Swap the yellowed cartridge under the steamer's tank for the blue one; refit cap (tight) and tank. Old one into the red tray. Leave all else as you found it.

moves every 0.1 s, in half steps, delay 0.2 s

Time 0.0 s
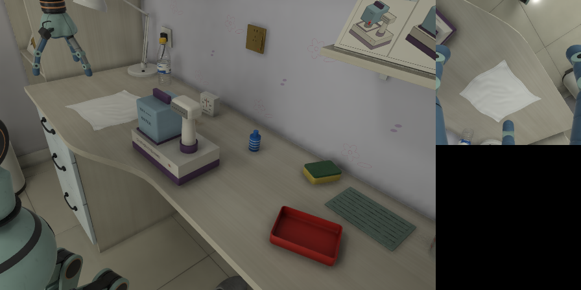C532 R390579477500600500411500545142t500418647i571541647m429541647e382492394

hold
B501497500
B504491500
B507483500
B510476500
B512472500
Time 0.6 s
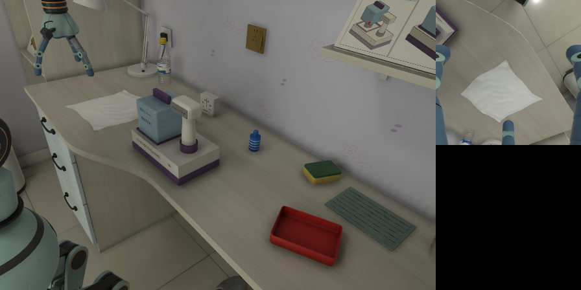C532 R394579477501600500411500545142t500418647i571541647m429541647e386492394

B513471500
B512473500
B510478500
B507485500
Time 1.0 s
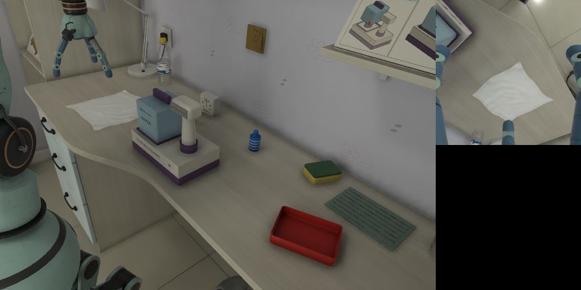C532 R408579477500600500411500545142t500418647i571541647m429541647e400492393

hold
hold
hold
hold
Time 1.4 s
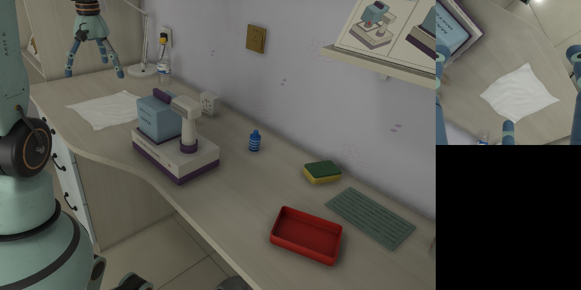C532 R412579476500600500411500545142t500418647i571541647m429541647e404492393

hold
hold
hold
R519498500500514500500t500511500i491495500m509495500
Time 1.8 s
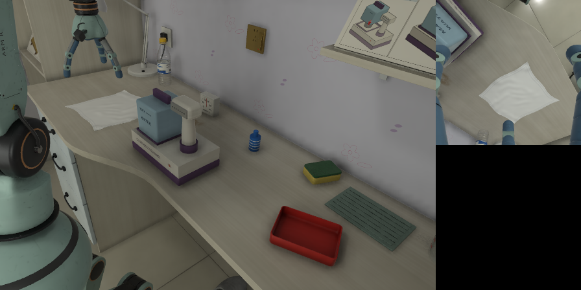C532 R412579476500600500411500545142t500418647i571541647m429541647e404492393

R538496499500530500500t500512500i490494500m510494500
R549496499500546500500t500511499i491495499m509495499
R551496500500556500500t500507499i491495499m509495499
R554498500500564500500t500506500i490494500m510494500
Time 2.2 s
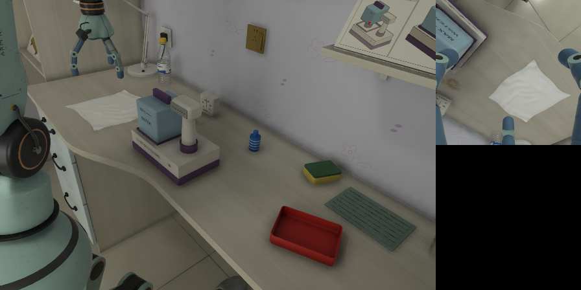C532 R420578476500600500426500567122t500431647i560534647m440535647e403492394

R550498498500566500500t500505500i489494500m511494500
R549498497498566499500t500506500i489494500m511494500
R549498497498568499500t500507500i490494500m510494500
R547500496501568498500t500508500i496497500m504497500
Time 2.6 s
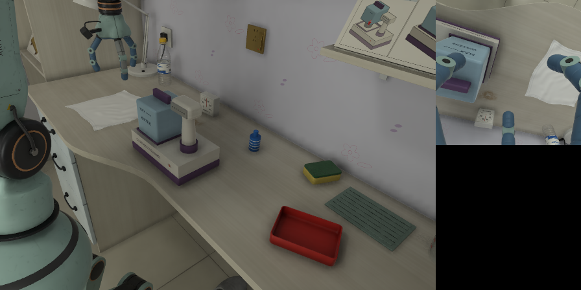C532 R430578475500600500462500593100t500438646i548528647m452528647e403492396

R547500496501568498500t500508500i496498500m504498500
R547498496498568499500t500509500m502499500
R546500497498568499500t500500501i494497500m506497500
R549500497500568500500t500511499i481489496m519489496
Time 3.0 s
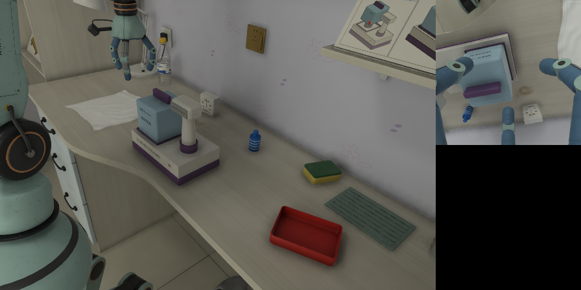C532 R442577474500600500521500598083t500449647i542525647m458524647e404493399

R552500494500568500500t500504500i495497500m505497500
R552500491498560499500t500502500i505503501m495503501
R548500494499550497500
R540500496501538498500
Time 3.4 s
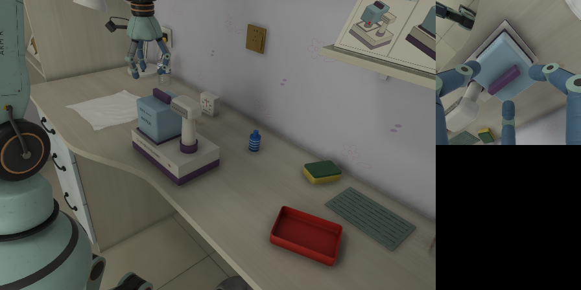C532 R452577473499600500560501580069t500453647i535520646m465520646e407494402

R530498497500524500500
R515498498500512500500
R505500499
hold
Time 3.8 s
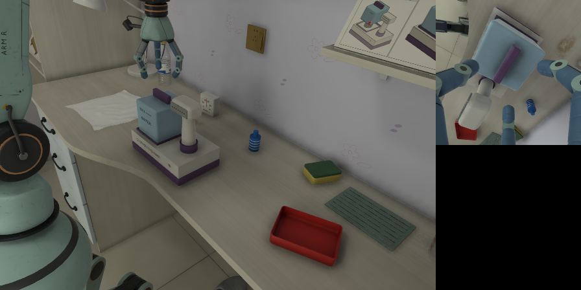C532 R459577472499600500576500565079t500452647i541524647m459524647e408494404

hold
R500514500t500506500i495497500m505497500
R503530499t500512500i490494500m510494500
R504542498498500499500t500512500i490494500m510494500
R504546498t500513500i489494500m511494500
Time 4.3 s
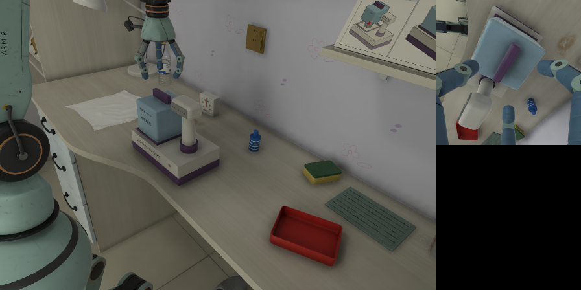C532 R459580472500600500576500565069t500457647i537522647m463521647e409495405

R501546498t500513500i489493500m511493500
R501542498t500513500i489493500m511493500
R500534500t500513499i489493499m512493499
R500526500t500513499i488493499m512493499
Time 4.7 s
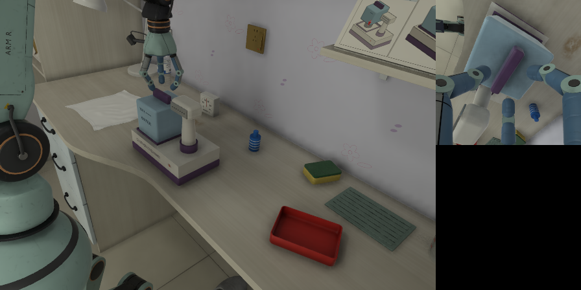C532 R459589471500600499576500565042t500472647i526515647m474515647e411496407

R500516500t500504499i495498498m505498498
R500510500t500506496i491495495m508494495
R500508500t500512493i487491491m513490491
Rt500515492i486489491m514489491
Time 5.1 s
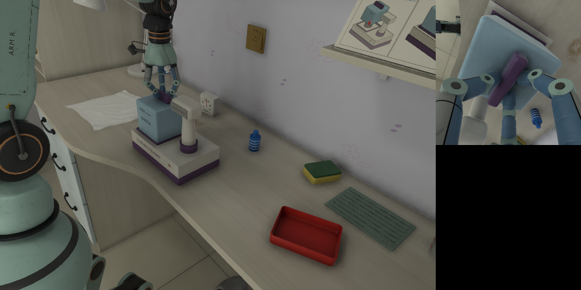C532 R460594471500600499576500565020t500482646i515510645m485510646e412496409

Ri490490494m511489493
R500498500i494490496m506489495
R500480500t500513494i496489496
R500460500t500514494m504488496
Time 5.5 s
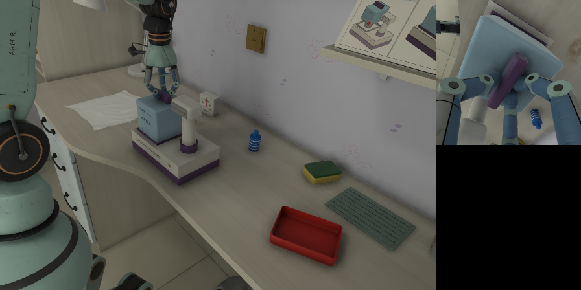C532 R460595471500600499576500565013t500483645i509509643m491509643e412496409

R500442500
R498434503t500516493i497488496
R493440519t500515493i491492493m510492493
R484456539
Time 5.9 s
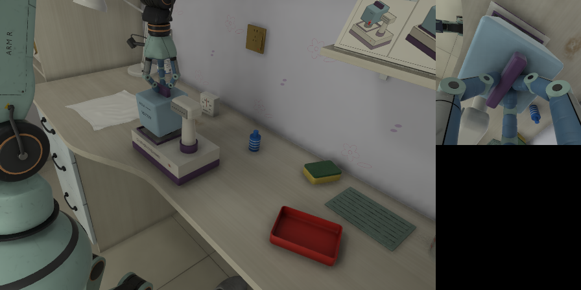C532 R459583471500600500576500565013t500481646i509508643m491508643e409495405

R474474563
R465490582i493491495m506491495
R460510590
R458530589
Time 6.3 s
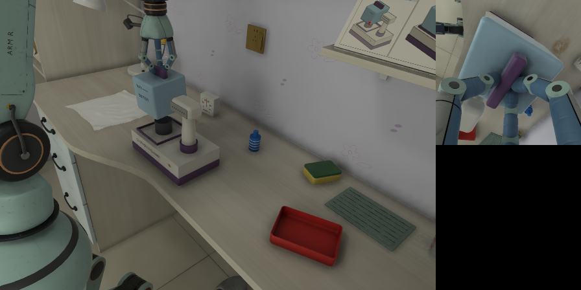C532 R454577484500600499576500565011t500481646i507508642m493508642e411497411

R464546583
R468560577
R475574569
R484582558i495490495m505490495
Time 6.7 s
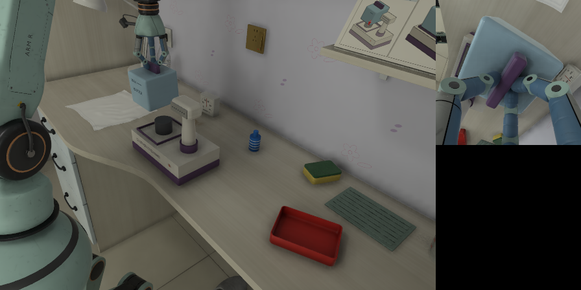C532 R446586503500600499576501565011t500481646i507508642m493508642e415504426

R496580542
R505570526
R511554509
R513536498
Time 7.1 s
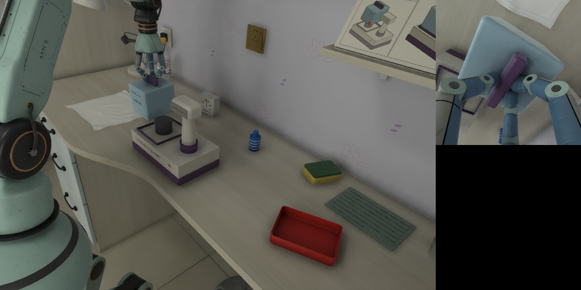C532 R445602513500600499576501565010t500481646i507508642m493508642e417512437

R508516498
R503504499m504489495
hold
Ri493492495m507492495
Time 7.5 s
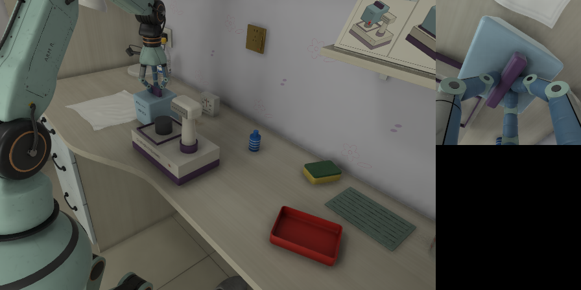C532 R447609513500600499576500565010t500481646i507508642m493508642e419513438

R502498501
R505506503498498503500
R510514506496498507500
R510514506496500507500
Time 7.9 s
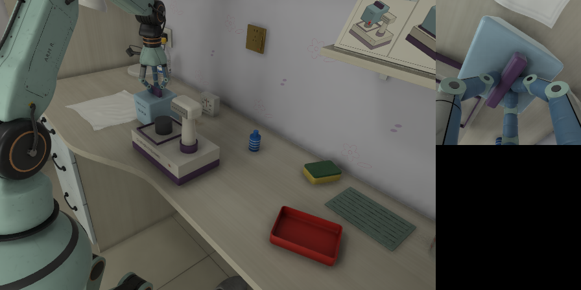C532 R447609514499600499575501566011t500481646i507508642m493508643e419514439

R507510504496502507500
R503506502
hold
R500500500
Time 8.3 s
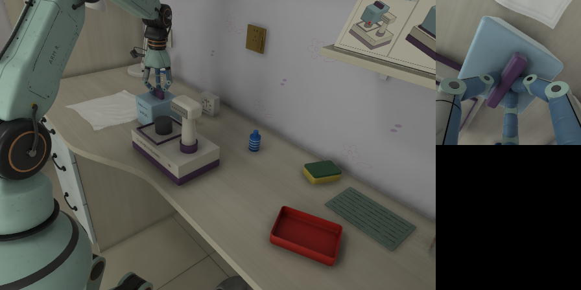C532 R449612514495600496575506565011t500481646i507508642m493508643e421517442

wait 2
Rt500507497i496496497m504496497
R500498500t500501500i499500500m501500500
Rt500498500i502501500m498501500
R500496500t500496500i504502500m496502500
R500482500t500490499i512505501m487505501
R501466498498502499500t500478500i526511503m474511503
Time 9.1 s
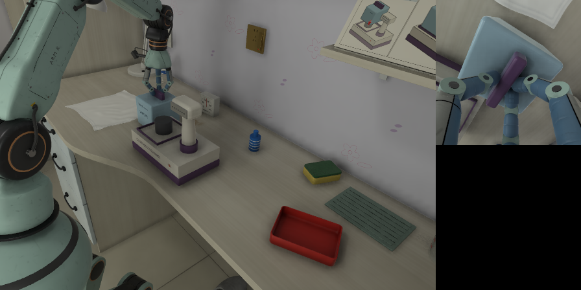C532 R449612515495600496576506565015t500479647i508510643m492510643e421517442

R502454492498522499500t500479500i526511503m474511503
R507448485499546497500i519508502
R513454470498566496500t500495500m491504501
R517468456496580495500t500499500m496502501
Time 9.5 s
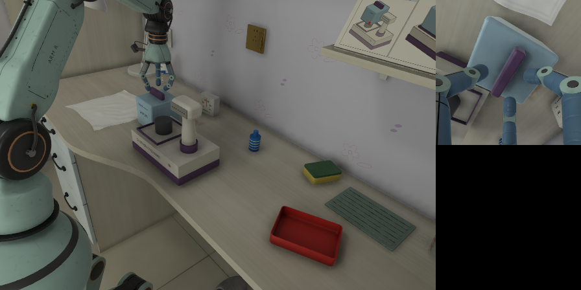C532 R449604513495600497583506556062t500458647i532519646m468520646e420514438

R516482449496586495500i502501500
R514492450498586496500
R513500452498586496500m499500500
R511504451498586496500
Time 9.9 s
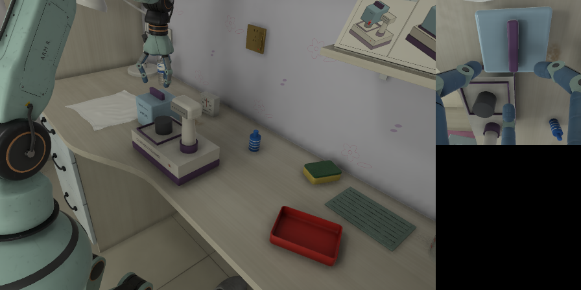C532 R452597504496600497600504498072t500455647i538522646m462522647e419507430

R511508451498586496500
R508510451499586495500
R508514451500586496500
R509516450499586497500
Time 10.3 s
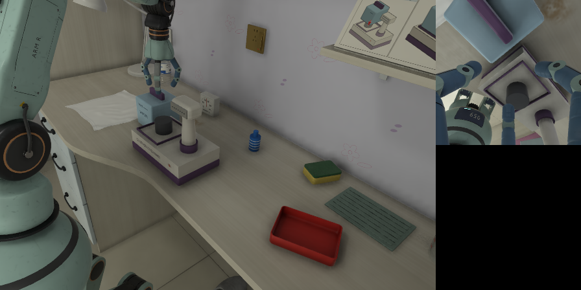C532 R455599493498600499578501437073t500455647i538522646m462522647e417503422

R509520447499586497500
R510524445499582497500
R510526445499574497500
R511526451500562500500
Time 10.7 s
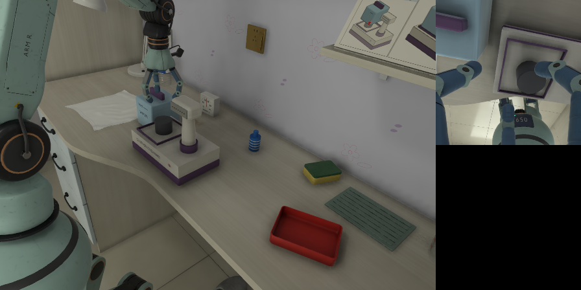C532 R457604480500600500515500401073t500455647i538522646m461522647e415499416

R512524461500544500500
R509520473498528499500
R505510487498514499500
hold
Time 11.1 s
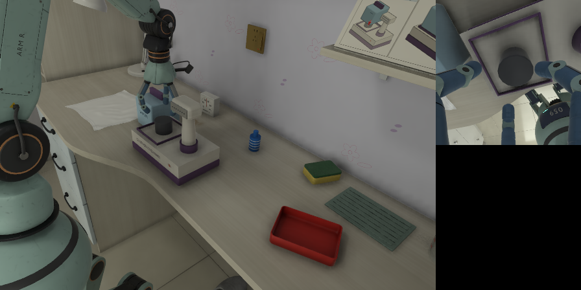C532 R459609471500600500479500402073t500455647i538522646m461522647e415498413

hold
hold
R498512499t500505500i496497501m504497500
R498526499
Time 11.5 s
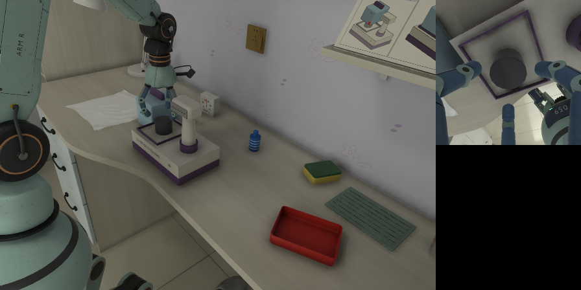C532 R459609471500600500477500403073t500455647i538522646m462522647e415498413

R500534500t500505500m505497500
R500534500t500505500i495497500m505498500
R500528500t500505500i495497500m505498500
R500524500t500505500i495497500m505497500
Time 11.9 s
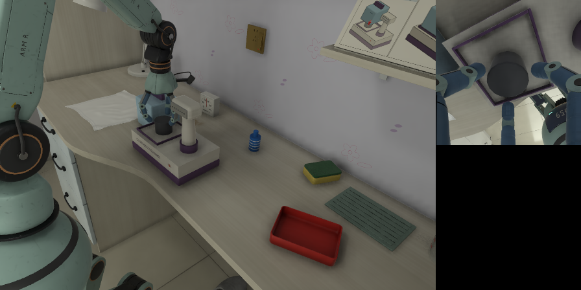C532 R459616470500600500478500403061t500461647i534519647m466519647e417500416

R500518500t500505500i495497500m505497500
R500512500t500502500i495497500m505497500
Rt500506498i492495497m508496497
Rt500518494i478487490m522487490
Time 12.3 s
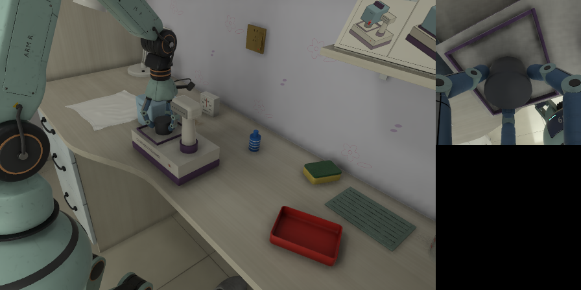C532 R459620471500600500478500403052t500466647i529517647m471517647e418501418

Rt500528488i466481480m534481481
R500500500500496500500t500530486i463480477m536480478
R500500500500486500500i464480478
R500500500500472500500t500529487
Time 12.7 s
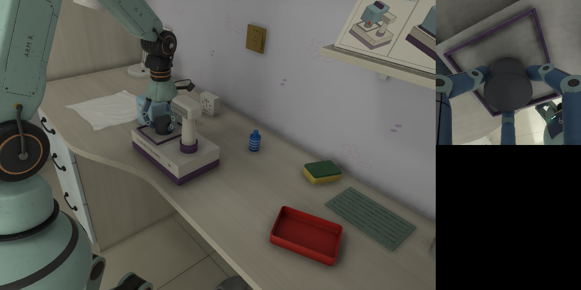C532 R459620471500600500480500402048t500468646i527516646m471515646e419501418

R498500499500452500500m537481478
R498500499500434500500i467477478m538483478
R498500499500414500500
R498498499500400500500
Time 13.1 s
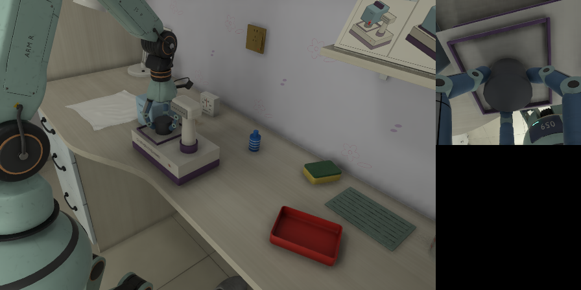C532 R459620471500600500520500402048t500468646i527517646m470515646e419501418

R498498499500394500500
R498500499500394500500
R501500498500396500500
R501498498502394501500
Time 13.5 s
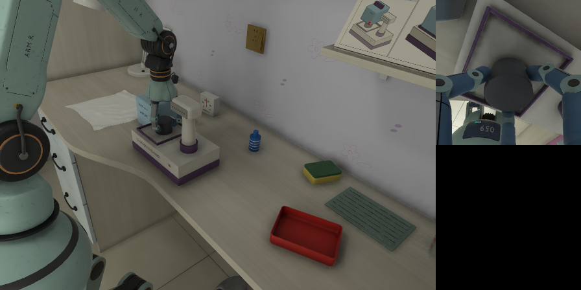C532 R459620471500600500578499438048t500468646i528516646m472516646e418501418

R500498500502394501500
R500500500500396500500
R500498500500394500500
R500498500500394500500
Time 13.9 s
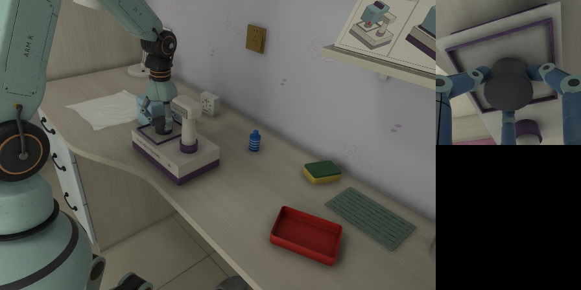C532 R459620471500600500597500523048t500468646i528515646m472516646e418501418

R500500500500396500500
R500498500500396500500
R500498500500396500500i464480479m536481479
R500500500500394500500
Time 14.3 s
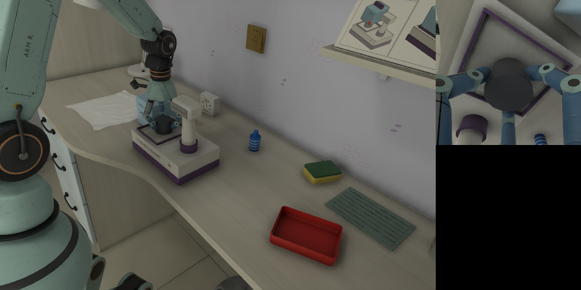C532 R459620471500600500559500581048t500468646i528515646m472516646e418501418

R500498500500394500500
R500498500500394500500
R500500500500396500500
R500500500500396500500
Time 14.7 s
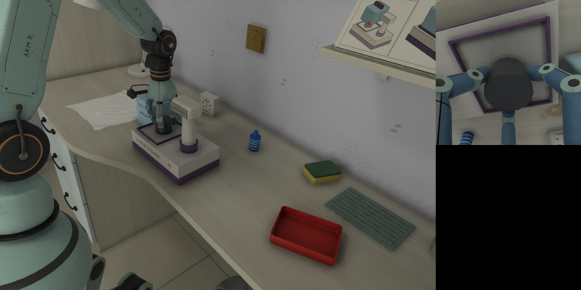C532 R459620471500600500473500596048t500468646i528516646m472516646e418501418

R500498500500410500500
R498500499500430500500
R498500499500460500500
R500500500500486500500
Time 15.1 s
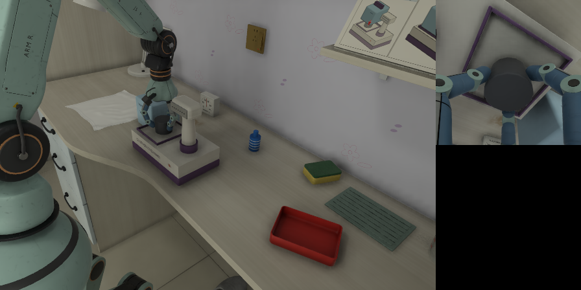C532 R459620471500600500425500566048t500468646i528516646m472516646e418501418

hold
hold
R498500499500498500500t500522492i471484486m529485486
R498500499500494500500t500508498i489494497m511495497
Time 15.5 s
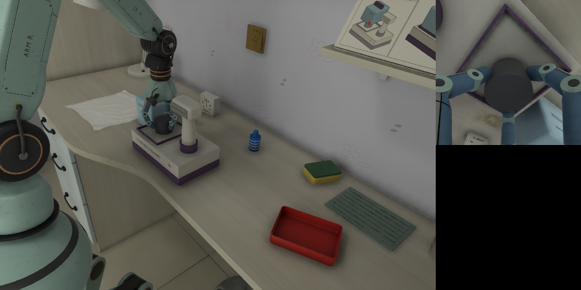C532 R459620471500600500421500561048t500468646i528516646m472516646e418501418

R500500500500494500500t500499500i501500500m499500500
R500500500500502500500t500497500i503501500m498502500
R500500500500530500500t500495500i504502500m497502500
R500500500500560500500t500495500i505503500m496503500
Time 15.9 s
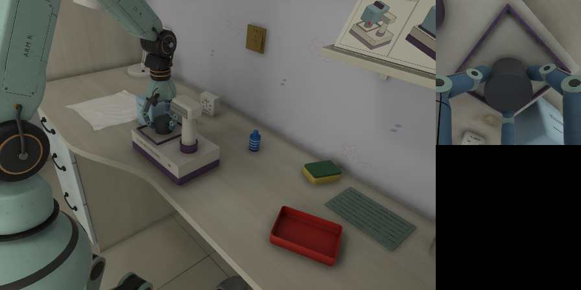C532 R459619471500600500422500562054t500465646i531517646m469518646e418501418

R500500500500584500500
R500500500500600500500i502502500m498501500
R500500500500606500500
R500500500500610500500
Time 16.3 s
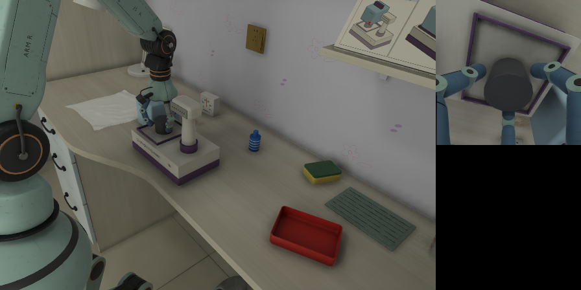C532 R459619471501600500467500595063t500461646i534520647m466520646e418501418

R500500500500610500500
R500500500500610500500
R500500500500608500500
R500500500500608500500
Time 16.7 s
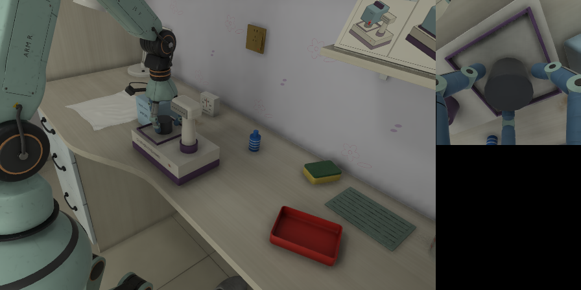C532 R459619471501600500549500587063t500461646i534520647m466520646e418501418

R500500500502610501500
R500500500502608501500
R501500498500608500500
R500500500500610500500
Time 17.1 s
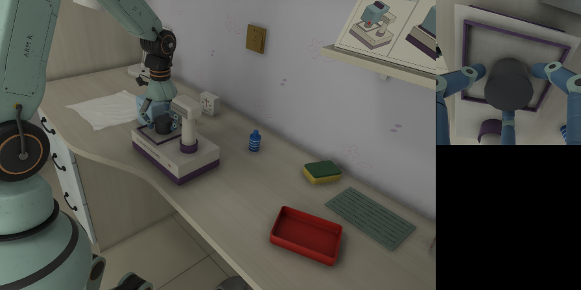C532 R459619471500600500597500523063t500461646i534520647m466520646e418501418

R500500500500608500500
R500500500500608500500
R500500500500608500500
R500500500500608500500
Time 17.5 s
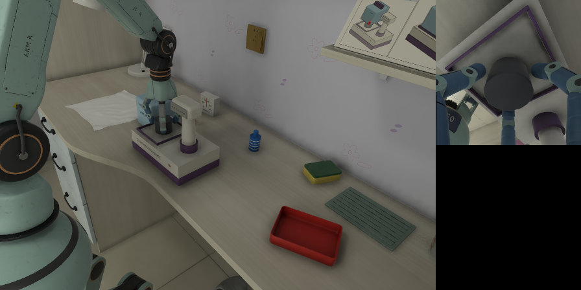C532 R459619470500600500582500443063t500461646i534520647m466520646e418501418

R500500500500610500500
R500500500500608500500
R500500500500592500500
R500500500500572500500
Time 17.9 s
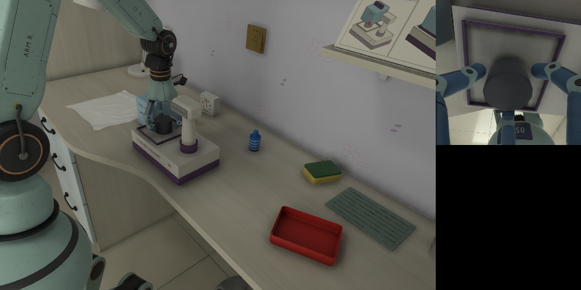C532 R459619470500600500505500400063t500461646i534520647m466520646e418501418

R500500500500540500500
hold
hold
R500500500500504500500t500505500i495497500m505497500
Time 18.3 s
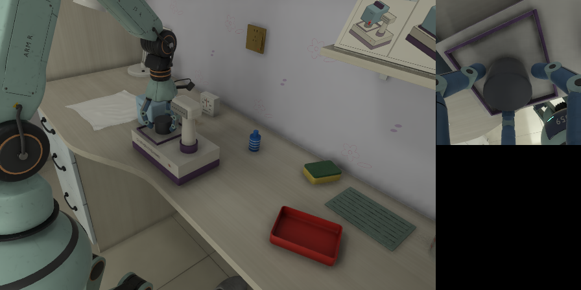C532 R459619470500600500480500402063t500461646i534520647m466520646e418501418

R500500500500508500500t500502500i497498500m503498500
Rt500512497i485491495m515491495
R500500500500496500500t500504500i496497500m504498500
R500500500500470500500t500500501i499499500m502499500
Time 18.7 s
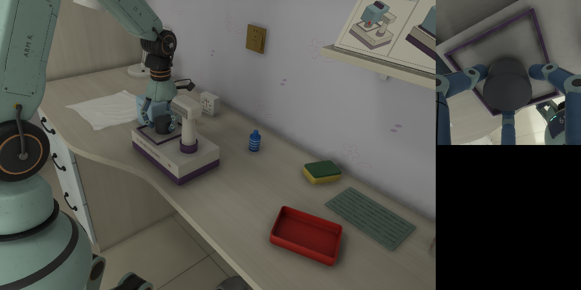C532 R459620470500600500477500403051t500466646i529517645m471517646e418501418

R500500500500440500500t500512497i485491495m516491495
R500500500500416500500t500524491i471483485m530483485
R500500500500400500500t500529487i465480479m536480479
R500500500500392500500
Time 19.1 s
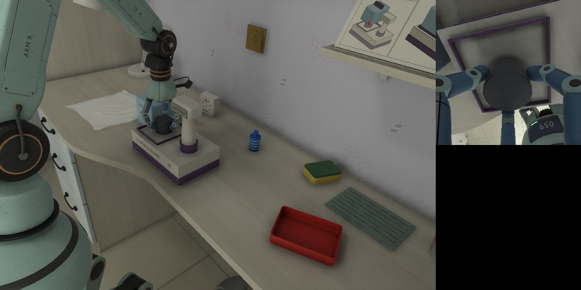C532 R459619470500600500517500401049t500466646i528516646m472516646e418501418

R498498499500392500500i467480480
R498498499500390500500
R498498499500392500500
R498498499500392500500
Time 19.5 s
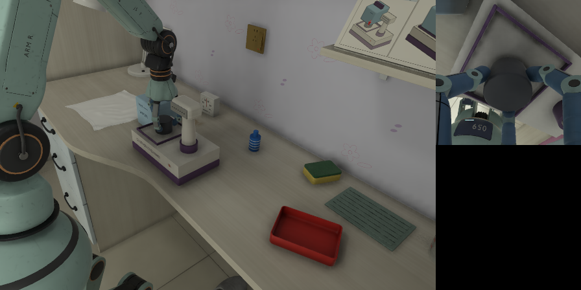C532 R459619471500600500589500455048t500467646i527516646m472517646e418501418

R498498499500392500500
R498498499500392500500
R498498499500390500500
R499498497500390500500
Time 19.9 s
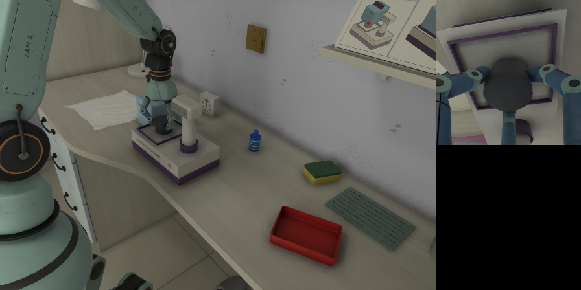C532 R459619471501600500597499525048t500468645i527516646m472517646e418501418

R499498497500390500500
R499498497499390502500
R501498498499390502500i466480480m534478479
R501498498500392500500
